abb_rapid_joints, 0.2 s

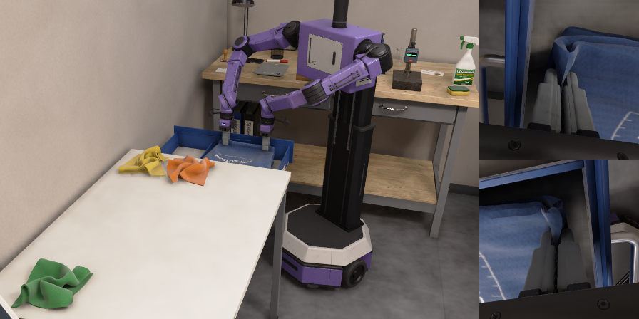R joints 46 65 94 99 -101 -62 -68, 418 -324 78, 7 5 -100, -81 -58 -9, 7. L joints 63 -20 61 68 -90 -80 69, 299 -162 78, 7 5 -100, 80 59 9, 7. Torso joints 816. Base. Camera 1779 1503 1159, -55 -70 -46, -79 61 2
T_ROB_R: MoveAbsJ [46.0,65.4,93.6,99.4,-100.6,-62.1,-67.6], vmax, fine, tool0;
T_ROB_R: g_MoveTo 6.7;
T_ROB_L: MoveAbsJ [62.8,-19.6,61.0,67.5,-89.8,-79.9,68.8], vmax, fine, tool0;
T_ROB_L: g_MoveTo 6.9;
Set_torso [815.6];
Set_base [0.0,0.0,0.0];

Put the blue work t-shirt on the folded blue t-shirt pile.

T_ROB_R: MoveAbsJ [46.0,65.2,93.6,99.2,-100.6,-62.1,-67.7], vmax, fine, tool0;
T_ROB_R: g_MoveTo 6.8;
T_ROB_L: MoveAbsJ [62.5,-19.6,60.8,67.2,-89.9,-79.5,68.4], vmax, fine, tool0;
T_ROB_L: g_MoveTo 7.0;
